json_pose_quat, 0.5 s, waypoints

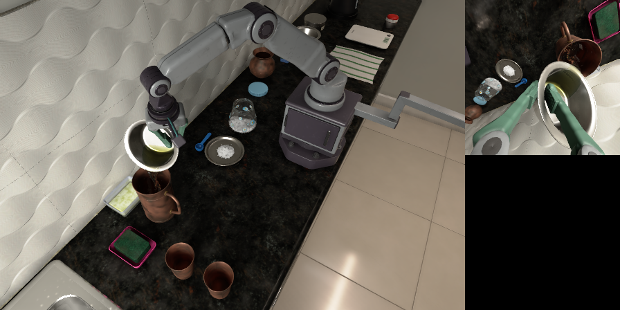R 430 -259 1107, -16 -10 -98, 69 -72 -4, 6. Camera 814 155 1690, -55 -34 -76, -52 85 1
{"arm": {"position": [0.430, -0.259, 1.107], "rotation": [0.018, 0.924, 0.371, -0.093], "gripper": 0.006}}

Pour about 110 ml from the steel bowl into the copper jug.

{"arm": {"position": [0.433, -0.257, 1.108], "rotation": [0.021, 0.922, 0.371, -0.113], "gripper": 0.000}}
